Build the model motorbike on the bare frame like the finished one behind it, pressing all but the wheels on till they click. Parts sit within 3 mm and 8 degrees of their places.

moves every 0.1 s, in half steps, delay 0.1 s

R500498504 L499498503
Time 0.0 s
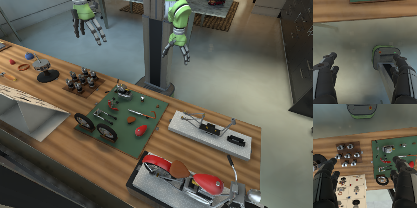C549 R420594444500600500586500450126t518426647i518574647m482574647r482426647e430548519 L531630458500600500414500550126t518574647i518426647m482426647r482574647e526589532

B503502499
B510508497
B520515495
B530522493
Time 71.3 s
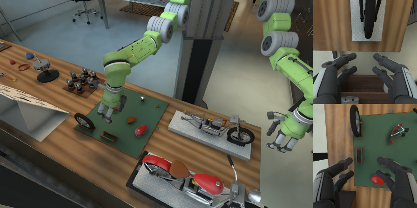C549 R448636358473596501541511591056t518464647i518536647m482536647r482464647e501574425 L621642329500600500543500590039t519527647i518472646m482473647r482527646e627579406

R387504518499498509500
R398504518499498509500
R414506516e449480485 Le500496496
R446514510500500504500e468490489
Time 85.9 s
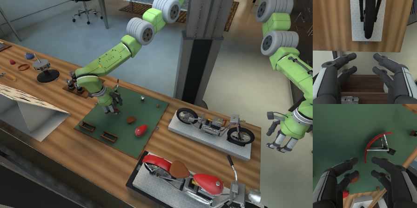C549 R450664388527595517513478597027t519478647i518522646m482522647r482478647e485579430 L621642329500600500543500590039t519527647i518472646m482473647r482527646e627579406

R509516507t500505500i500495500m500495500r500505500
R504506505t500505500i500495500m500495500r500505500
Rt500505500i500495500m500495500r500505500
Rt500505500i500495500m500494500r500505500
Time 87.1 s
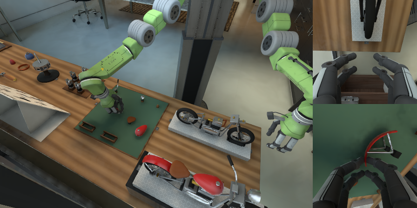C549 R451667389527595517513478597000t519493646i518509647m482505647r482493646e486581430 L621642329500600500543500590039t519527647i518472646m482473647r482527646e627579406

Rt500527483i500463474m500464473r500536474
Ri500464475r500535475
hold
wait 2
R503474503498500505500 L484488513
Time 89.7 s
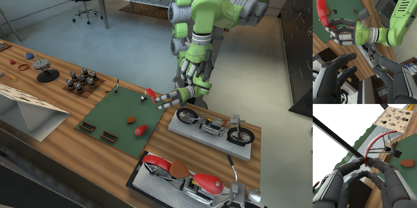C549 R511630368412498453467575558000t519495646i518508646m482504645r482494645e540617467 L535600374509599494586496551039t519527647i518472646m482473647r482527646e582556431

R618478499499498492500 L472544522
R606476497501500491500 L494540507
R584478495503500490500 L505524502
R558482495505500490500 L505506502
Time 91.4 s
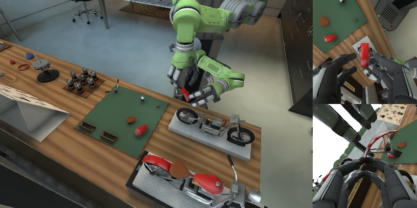C549 R540625366413507452474577559000t519494646i518508646m482504645r482494645e550613458 L530610378509599496587494549039t519527647i518472646m482473647r482527647e581560432

L503516503497500499500
L504528500497500497500
L506532500
L504530500
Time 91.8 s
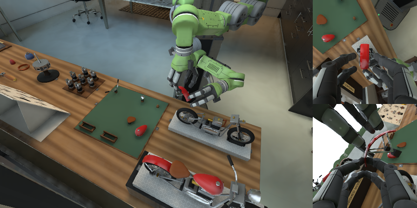C549 R540625366413507452474577559000t518494646i518508646m482504645r482494645e550613458 L530615378511599494587493549039t519527647i518472646m482473647r482527647e581564432

L505522502
L505512502
hold
hold
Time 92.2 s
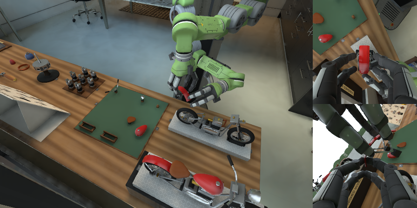C549 R540625366413507452474577559000t518494646i518508646m482504645r482494645e550613458 L531618378511599494587493549039t519527647i518472646m482473647r482527646e581566433

hold
hold
hold
L499498503
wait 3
Lt500495500i500505500m500505500r500495500
Lt500489500i500510500m500510500r500490500
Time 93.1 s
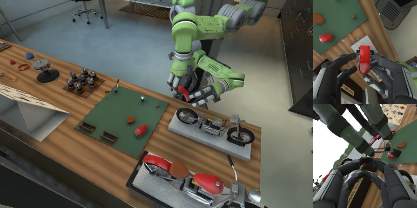C549 R540625366413507452474577559000t518494646i518508646m482504645r482494645e550613458 L530618378511599494587494549038t519527647i518472646m482473647r482527647e581566433

Lt500488500i500512500m500512500r500488500
Lt500498500i500502500m500502500r500498500
Lt500496498i500507497m500508497r500492497
L503500503
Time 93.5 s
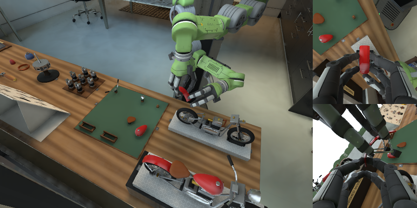C549 R540625366413507452474577559000t518494646i518508646m482504645r482494645e550613458 L530618378511599494587494549023t519519647i518480647m482480647r482521647e581566433

Lt500493497i500509497m500510497r500490497
Lt500492498i500509498
Li500510497m500511497r500490497
Lt500491498i500512497m500512497r500489497
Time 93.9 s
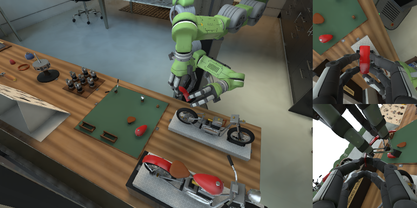C549 R540625366413507452474577559000t518494646i518508646m482504645r482494645e550613458 L530618378511599494587494549020t519517646i518481646m482481646r482518646e581566433

Lt500491496i500514495m500514495r500488496
Lt500490496i500515495m500515495r500487496
Lt500489495i500516494m500516494r500485495
Lt500488495i500518493m500517493r500484494
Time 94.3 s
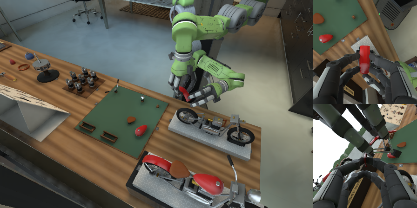C549 R540625366413507452474577559000t518494646i518508646m482504645r482494645e550613458 L530618378511599494587494549019t519516646i518481646m482482646r482518646e581566433

Li500519493m500519493r500483494
Lt500487495i500520492m500520492r500482493
Lt500486494i500521491m500521491r500480492
Lt500485494i500523491m500523491r500479492
Rt500514492i499478488m500479488r500521488 Li500524490m500524490r500478491
Rt500501499i500498499m500498499r500502499 Lt500484493i500525489m500525489r500477490
Rt500499500i500501500m500501500r500499500
Rt500499500i500501500m500501500r500499500
Rt500498500i500501500m500501500r500499500
Rt500497500i500501500m500502500r500498500
Rt500493500i500506500m500508500r500494500
Ri500507499m500508500r500494500
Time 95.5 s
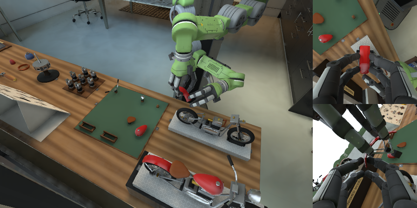C549 R540625366413507452474577559007t518489646i518512647m482508646r482490646e550613458 L530619378511599494587493549019t519516646i518482646m482482646r482518646e581566433

Rt500495501i500506500r500494501
Ri500501500m500504500
hold
Rr500499500
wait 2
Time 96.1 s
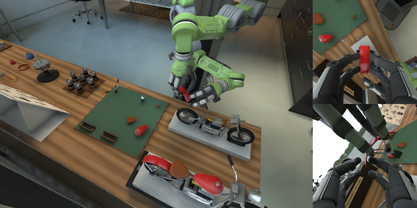C549 R540625366413507452474577559015t518484647i518516646m482515646r482484647e550613458 L530619378511599494587494549019t519516646i518482646m482482646r482518646e581566433

R517498511
R533496519
R544494524
R549494526
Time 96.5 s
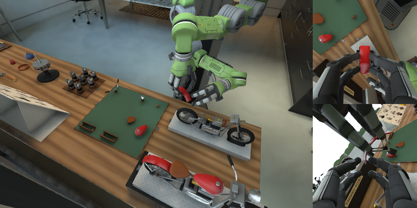C549 R545624369413507452474577559015t518484647i518516646m482515646r482484647e551613458 L530619378511599494587493549019t519516646i518482646m482482646r482518646e581566433

R550494528
R548494529 L502500499499498498500
R541496523 L504512488501494497500
R531496518 L506522476502486495500
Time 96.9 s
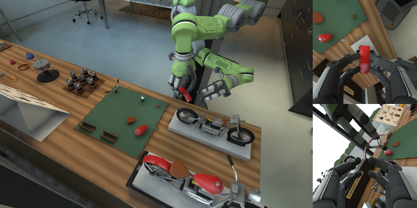C549 R555623374413507452474577558015t518484647i518516646m482515646r482484647e555612458 L531620377512599495586492551019t519516646i518482646m482482646r482518646e580565431

R516498509 L504516473495466487500
R505498502 L499504477485446478500
Re502500499 L502508489472436477500e461478494
L510524503460436481500
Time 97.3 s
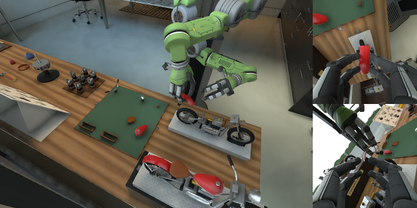C549 R557623375413507452474577559015t518484647i518516646m482515646r482484647e557611458 L532623371527596492561489578019t519516646i518482646m482482646r482518646e573557427

L514546509465456488500
L514558508480482497500
L512558504
L509548501
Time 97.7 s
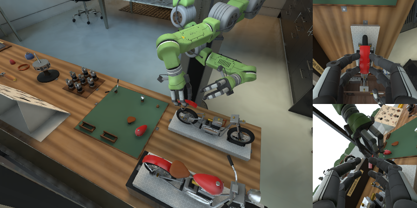C549 R557623376413507452474577559015t518484647i518516646m482515646r482484647e557611458 L534634372535592483543500590019t519516646i518482646m482482646r482518646e572565430

L504526499
hold
hold
hold
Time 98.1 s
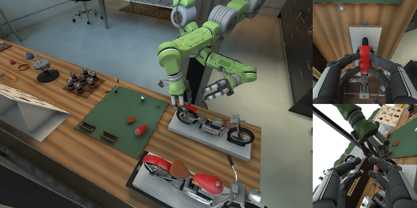C549 R557623375413507452474577559015t518484647i518516646m482515646r482484647e557611458 L534638372535592483544500590019t519516646i518482646m482482646r482518646e572566430

hold
hold
L505500502497500499500
L507502502496500500500
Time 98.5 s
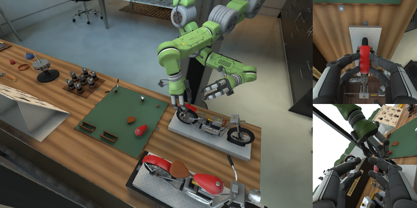C549 R557623375413507452474577559015t518484647i518516646m482515646r482484647e557611458 L535638372535592482544501590019t519516646i518482646m482482646r482518646e572566430

L505506502
L503508503
L501508504
L501510504
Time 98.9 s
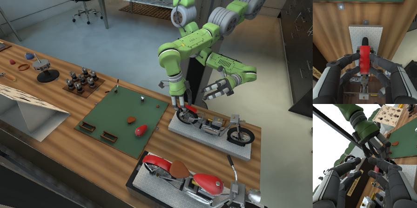C549 R557623375413507452474577559015t518484647i518516646m482515646r482484647e556611458 L535640372535592481544502590019t519516646i518482646m482482646r482518646e573568431

L503510503
L503506501
L503504503
hold
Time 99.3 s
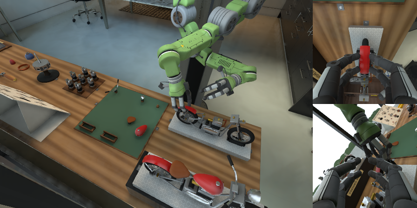C549 R557623375413507452474577559015t518484647i518516646m482515646r482484647e557611458 L535641372535592481544502590019t519516646i518482646m482482646r482518646e572568431

hold
Lt500492497i500513495m500513495r500488496
Lt500499500i500501500m500501500r500499500
Lt500501500i500499500m500499500r500501500
Lt500502500i500498500m500498500r500502500
Lt500502500i500498500m500498500r500502500
Lt500503500i500497500m500497500r500503500
Lt500504500i500496500m500496500r500504500
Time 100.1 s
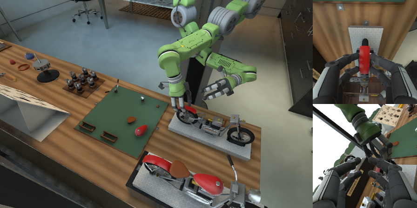C549 R557623375413507452474577559015t518484647i518516646m482515646r482484647e557611458 L535641372535592481544502590025t518520646i518478646m482479647r482520646e572568431

Lr500504500
Lt500501500r500502500
Li500501500r500499500
Lt500501500i500501500m500501500r500499500
Lm500501500r500500501
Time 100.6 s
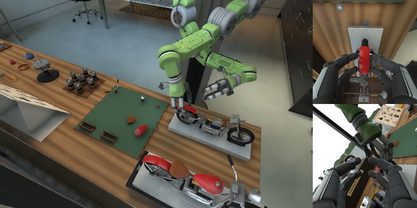C549 R557623375413507452474577559015t518484647i518516646m482515646r482484647e557611458 L535642372535592481544502590030t518523646i518476646m482476647r482523646e572568431

hold
Lr500501500
hold
L503490501
L503476501501500502500
L505472502504500505500
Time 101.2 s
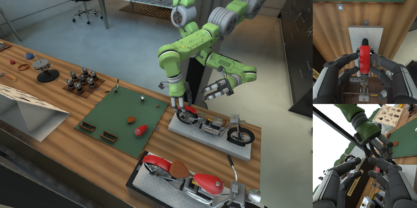C549 R557623375413507452474577559015t518484647i518516646m482515646r482484647e557611458 L535639371534592481544502590031t518523646i518476646m482477647r482523646e573568431

L507478502509500512500
L506486500509498512500
L504492500505498507500
hold
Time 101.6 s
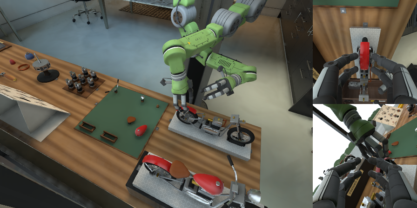C549 R557623375413507452474577559015t518484647i518516646m482515646r482484647e556611458 L535636371528595486543500590031t518523646i518477646m482477647r482523646e576569430

hold
hold
R501498504 Lt500495500i500505500m500505500r500496500
hold
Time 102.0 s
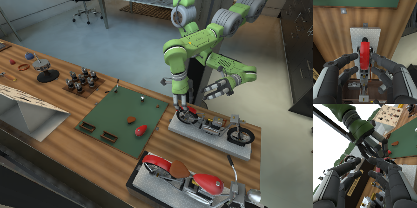C549 R557623375413507452474577559015t518484647i518516646m482515646r482484647e556612458 L535636371528595486543500590029t518522646i518477646m482477647r482523646e576569430

Lm500505500r500496500
Lt500495500i500505500m500505500r500496500
Li500505500m500505500r500496500
Lt500495500i500505500m500505500r500496500
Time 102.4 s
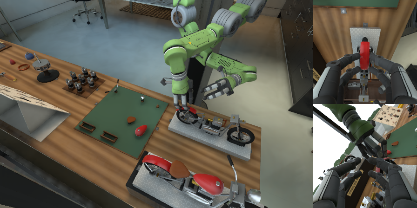C549 R557623375413507452474577559015t518484647i518516646m482515646r482484647e557612458 L535636371528595486543500590016t518516646i518483647m482484647r482518646e576569430

Lt500495500i500505500m500505500r500496500
Li500505500m500505500r500496500
Lt500495500i500505500m500505500r500496500
Lt500495500i500505500m500505500r500496500
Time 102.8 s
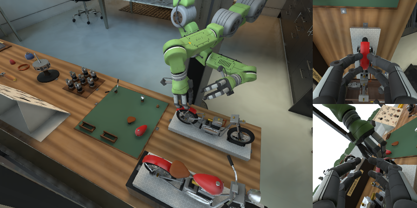C549 R557623375413507452474577559015t518484647i518516646m482515646r482484647e557612458 L535636371528595486543500590006t518511646i518489647m482489647r482513646e576569430

Li500505500m500505500r500496500
Lt500495500i500505500m500505500r500496500
L501502504i500504500m500504500r500496500
L501508504r500496500
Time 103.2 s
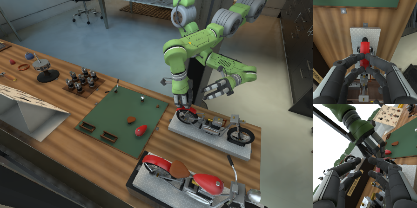C549 R557623375413507452474577559015t518484647i518516646m482515646r482484647e556612458 L535637371528595486543500590000t518506647i518493647m482494647r482509646e576569430

L501512504r500495500
L505514502t500497499i500505498m500504498r500497499
L508520503t500495497i500507497m500507497r500495497
L510526505
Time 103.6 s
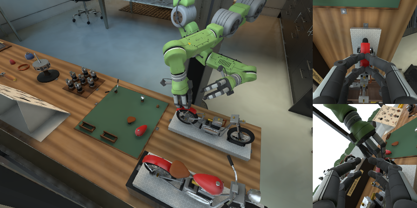C549 R557623376413507452474577559015t518484647i518516646m482515646r482484647e557611458 L535637371528595485543501590000t518506647i518494647m482495647r482508647e576569430

L512530504t500478488i500530482m500529482r500472483
L514536503t500464473i500547459m500546459r500454461
L516540502t500457462i500553442m500552442r500447444
L518544502t500458463i500552443m500550444r500448446
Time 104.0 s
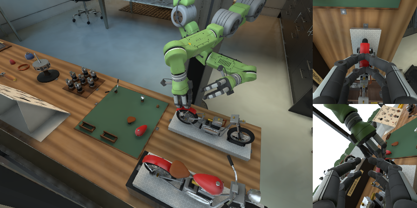C549 R557623376412507452474577558015t518484647i518516646m482515646r482484647e557611458 L535638372527595485543502590000t518504645i518496645m482498645r482507645e576570430

L517546500t500459464i500552444
Lm500549446r500448448
Li500551445
Lt501459465
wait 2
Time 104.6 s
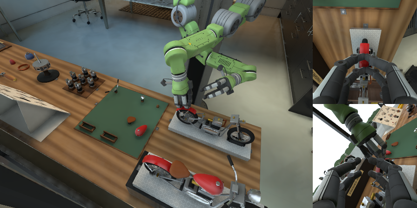C549 R557623376413507452474577558015t518484647i518516646m482515646r482484647e557611458 L535638372527595485543502590000t518504645i518496645m482499644r482507644e576570430

Rt500494500i500506501m500506501r500494500 L511524500t500464472i500547455m500545455r500452457
Rt500489500i500511501m500512501r500489500 L504500499t500489492i500523484m500520484r500477485e498498501
Rt500484500i500516500m500516500r500484500 L502470499t500525502i500482501m500480502r500519502e499496498
Rt500484500i500517500m500517500r500483500 L503436497t500538502i500461502m500459502r500536502
Rr500488500 L509408490495500504500
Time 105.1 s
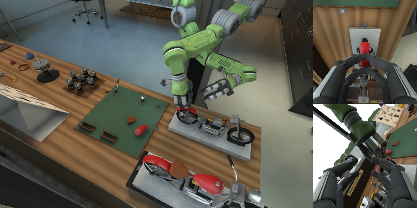C549 R557624375413507452474577559040t518471647i518528647m482528647r482472647e557612458 L535634371528595487543500590006t518515645i518493643m482493644r482511644e577569430

R499498509 L515396477494500507500
R480506510502500499500 L523400459493500509500
R455516511502502495500 L528406440491500510500
R429526515501508480500 L535416424491500510500
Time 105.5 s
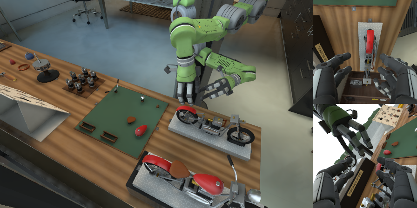C549 R554624376412509452475576559057t518463647i518537647m482536647r482463647e553613461 L539613363522596482543507590069t518543647i518458647m482458647r482542647e580562427

R410530522497516465500 L538422416492500512500
R398532525491524454500 L544430414492500512500
R389530524486532448500 L550436414491500510500
R384526517482540443500e478500509 L562446416491500510500e531474453
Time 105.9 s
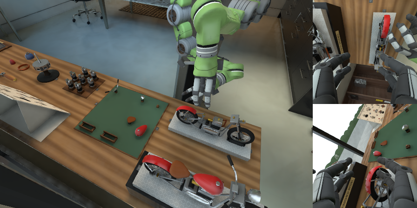C549 R533632381412532464506582558057t518463647i518537647m482537647r482463647e542615467 L547597344514596476542516589069t518543647i518458647m482457646r482543647e586553417

R382524512480544439500e485496499 L571456419491500510500e540484454
R382524505478548438500e474498489 L586472428494500513500e552500463
R380524500478550438500e475496475 L600488444497502514500
R378524496481552434500e469494454 L609512477501502513500e540514487
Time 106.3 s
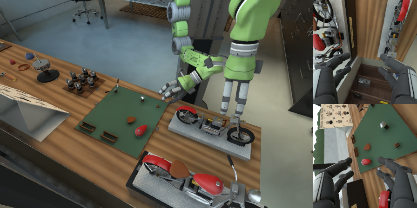C549 R507639383427566484559573534057t518463647i518537647m482537647r482463647e536615465 L563589327506596472540524588069t518543647i518457647m482457646r482543647e597553409

R379524492483554434500e480494465 L611530508502502512500e572564508
R378534490486556430500e472488466 L603544539506504510500e569590522
R384544489491556426500 L593552558509504507500
R403554488497552432500 L583556569510502505500
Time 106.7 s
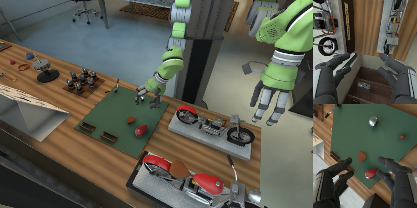C549 R482647381465594497594534495057t518463647i518537647m482537647r482463647e523610451 L586596330497597474541525588069t518543647i518457647m482457646r482543647e612569415

R431562493500542444500 L574562574511502502500
R463558497501526465500 L569562578513502499500
R489544500501512485500 L569560583513500499500
R503522501500504496500 L568560585513500499500
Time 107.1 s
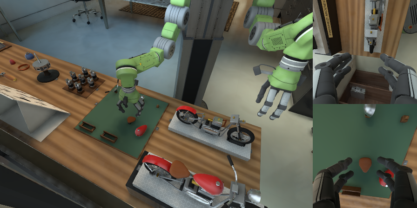C549 R470660379501600503595500470057t518463647i518537647m482537647r482463647e511606443 L601609346495598481542519589069t518543647i518457647m482457646r482543647e622581428

R505504502 L565562589514502499500
L560564588514502497500
R501500502 L557562585516500496500
L549556577516500496500e518518557
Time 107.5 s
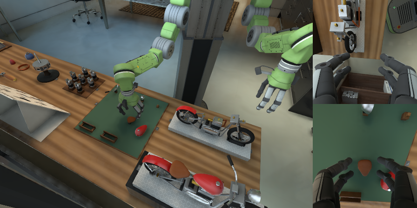C549 R471662380502600503595499469057t518463647i518537647m482537647r482463647e511606443 L615622365496599490543511590069t518543647i518457647m482457646r482543647e628590444

Re500504500 L541548568513500495500e514508552
L533538552510500494500e509502539
L525526535509500495500e504504522
L514512518505500496500e501502508
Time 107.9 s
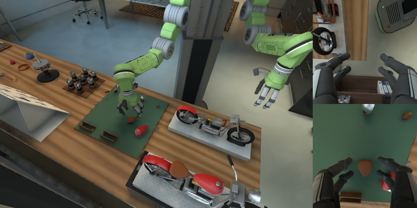C549 R471662379502600503595499469057t518463647i518537647m482537647r482463647e511606443 L623632378499600498543502590069t518543647i518457647m482457646r482543647e631591453

L505506509e501502502
Le499500498
hold
hold
hold
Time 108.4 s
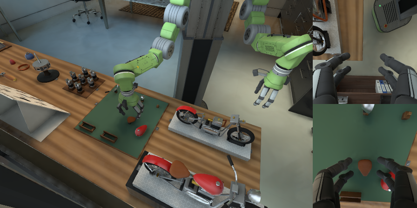C549 R471662379501600503595499469057t518463647i518537647m482537647r482463647e511606443 L625633379500600500543500590069t518543647i518457647m482457646r482543647e631591454

hold
R499498503
hold
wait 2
R503510501498500501500
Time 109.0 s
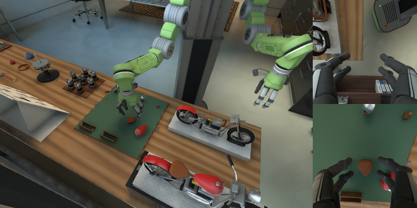C549 R470662380501600503595499469057t518463647i518537647m482537647r482463647e511606443 L625633379500600500543500590069t518543647i518457647m482457646r482543647e631591453

R504522500
R504528500
R503530501
R503524501
